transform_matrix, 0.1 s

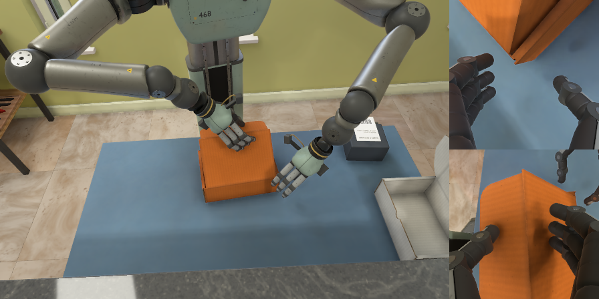R 373 -14 183, 5 64 -77, 100 -9 -1, 60, tips 0 -40 145, 23 38 147, 0 38 147, -23 39 147. L 508 89 70, -5 -45 -89, -54 76 -36, 72, tips 0 45 145, 23 -44 147, 0 -44 147, -23 -44 147. Base. Camera 977 -178 858, -63 11 -77, 24 97 -6
right matrix: 0.073 0.996 0.054 0.373 0.763 -0.091 0.640 -0.014 0.642 -0.006 -0.767 0.183; gripper: 0.060; thumb: 0.000 -0.040 0.145; index: 0.023 0.038 0.147; middle: 0.000 0.038 0.147; ring: -0.023 0.039 0.147
left matrix: -0.843 -0.535 -0.049 0.508 -0.458 0.764 -0.453 0.089 0.280 -0.360 -0.890 0.070; gripper: 0.072; thumb: 0.000 0.045 0.145; index: 0.023 -0.044 0.147; middle: 0.000 -0.044 0.147; ring: -0.023 -0.044 0.147
base: 0.000 0.000 0.000

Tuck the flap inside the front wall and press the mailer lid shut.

right matrix: 0.075 0.996 0.051 0.372 0.762 -0.090 0.641 -0.015 0.643 -0.009 -0.765 0.182; gripper: 0.059; thumb: 0.000 -0.039 0.145; index: 0.023 0.038 0.146; ring: -0.023 0.036 0.147
left matrix: -0.813 -0.571 -0.114 0.499 -0.511 0.794 -0.329 0.062 0.278 -0.209 -0.938 0.052; thumb: 0.000 0.046 0.145; middle: 0.000 -0.044 0.146
